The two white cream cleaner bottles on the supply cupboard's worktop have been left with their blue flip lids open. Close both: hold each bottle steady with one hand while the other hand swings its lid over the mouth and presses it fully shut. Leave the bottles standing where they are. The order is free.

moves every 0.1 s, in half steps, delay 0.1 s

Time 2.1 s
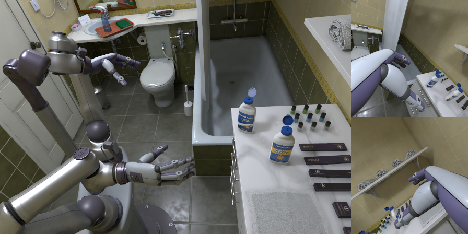C543 R484635358578520560563474427106t516488636i528615637m505616638r482616634 L442616445578559479474500403106t517512636i528385637m506384638r482384634

hold
Lt508496501i500496499m500499500
Lt540471501i501489495m500488499r500496499
Lt563438485i503473485m500473494r498484494
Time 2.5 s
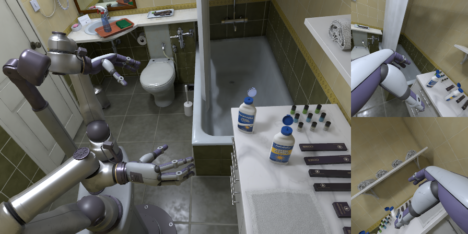C543 R484635358578520560563474427106t516488636i528615637m506616638r482616634 L442616445578559479474500403106t522509637i529383636m506384638r482384634

Lt554411463i504465476m500458482r497470485
Lt510406449i504470475m500461477r497470483
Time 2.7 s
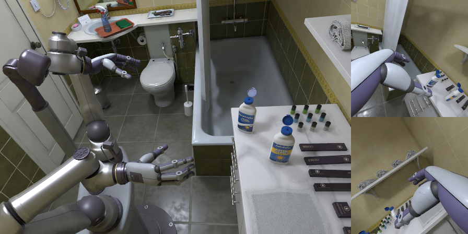C543 R484635358578520560563474427106t516488636i528615637m505616638r482616634 L442616445578559479474500403089t572470630i531365628m505364635r481373630

Lt483435461i502483483m500479485r498478485
Li500497496m500490491r499489490
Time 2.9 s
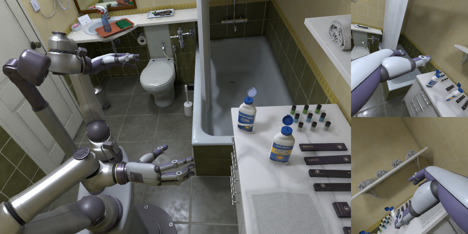C543 R484635358578520560563474427106t516488636i528615637m505616638r482616634 L442616445578559479474500403049t582407594i533345611m506337619r479352618

Lt488490495i499506506m500498497r499493493
Lt495506506i496532525m500522516r501506506
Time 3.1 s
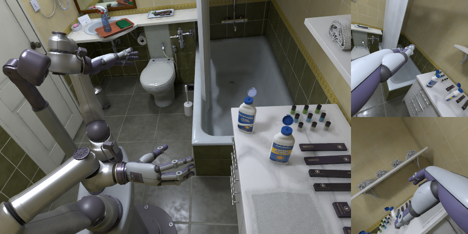C543 R484635358578520560563474427106t516488636i528615637m506616638r482616634 L442616445578559479474500403035t567390584i533344609m505333615r478345612

Lt492523513i493566532m500578526r505551525
Lt481538512i491587521m500611501r509603508
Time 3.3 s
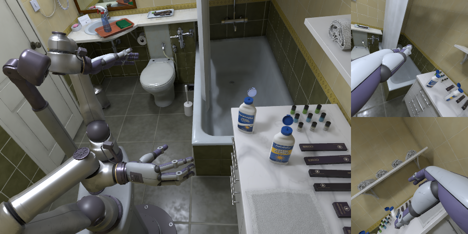C543 R484635358578520560563474427106t516488636i528615637m505616638r482616634 L442616445578559479474500403021t563393589i531363626m505347626r479349616

Lt468547500i493571504m500599466r509608471
Lt470539493i496539496m500554461
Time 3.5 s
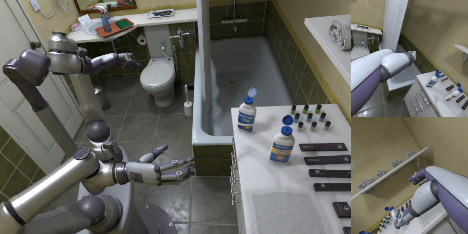C543 R484635358578520560563474427106t516488636i528615637m505616638r482616634 L442616445578559479474500403000t550417598i525423642m506430633r486424633

Lt481524493
Lt489509493i500501500m500505491r500506490
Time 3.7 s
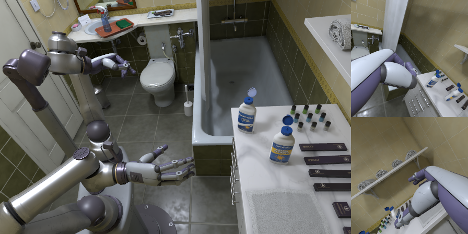C543 R484635358578520560563474427106t516488636i528615637m506616638r482616634 L442616445578559479474500403000t535443596i522453635m505461604r489465599

Lt492505494i500496501r500503492
R505506506 L507502501503502496500t492505495r500502493
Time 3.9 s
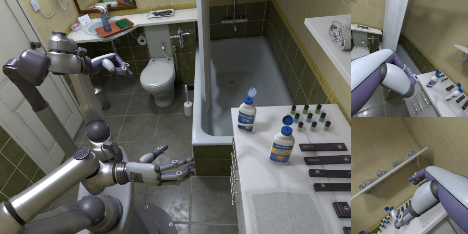C543 R484635358578520560563474427106t516488636i528615637m505616638r482616634 L442616445578559479474500403000t534446595i522457633m506463600r489468594

R515518517501498502500 L520506504508502489500t493505494
R526528530 L532510506514504484500t493505496i501488505
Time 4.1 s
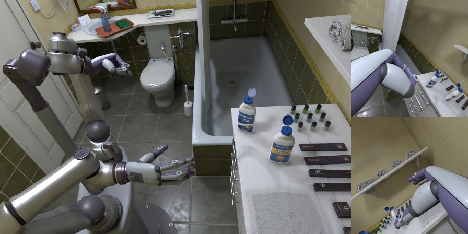C543 R484636359578520560563474427106t516488636i528615637m505616638r482616634 L443616445579557480474502404000t534447595i521463630m505464599r489469589

R532536538502498504500 L542512508519506480500t493506495
R537542544500496504500 L550512511522508476500t494505495i501485507
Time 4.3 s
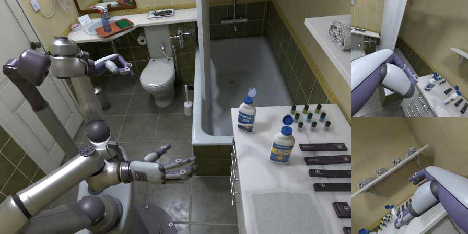C543 R488640363577520561564475427106t516488636i528615637m505616638r482616634 L448617446583553482472510404000t534448595i521463630m505464599r489469588

R540544545500496504500 L557514512523508475500t495504496i501489505
R542544548501496506500 L564516513526510476500t497501498
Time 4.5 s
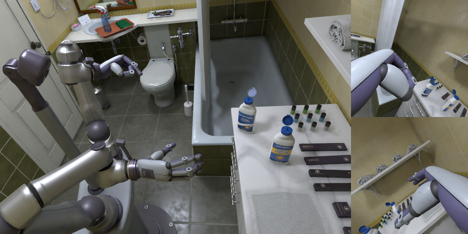C543 R492645367576522562566476428106t516488636i528615637m506616638r482616634 L454618448587547483471521407000t528453590i522450636m505464599r489469588

R544544548503496505500 L571518514528510480500i500498501
R544544548503496505500 L577518516529512481500t497499499
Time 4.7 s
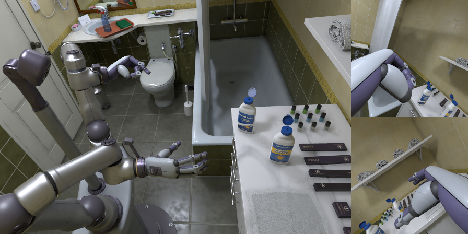C543 R496649373574523563567478429106t516488636i528615637m505616638r482616634 L461619449590541485470533410000t526453589i523447637m506464599r489469588

R542544548501496506500 L584518516530514483500
R542544548501496506500 L589518518530516488500i500501500
